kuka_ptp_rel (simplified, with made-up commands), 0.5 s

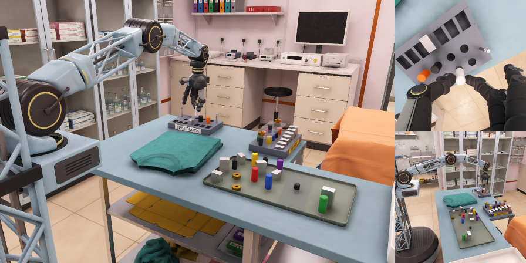R joints -1 67 5 40 -2 71 -53, 995 50 100, 2 4 -100, 55 83 4, 16, tips 0 -21 175, 30 99 175, 0 19 177, -30 102 174. Torso joints 504. Base. Camera -392 -756 537, 81 47 -34, 50 -86 0

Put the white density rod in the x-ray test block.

PTP_REL {A1 0.06, A2 -0.29, A3 0.07, A4 0.72, A5 0.04, A6 -0.66, A7 0.00}
GRIP(1.4)
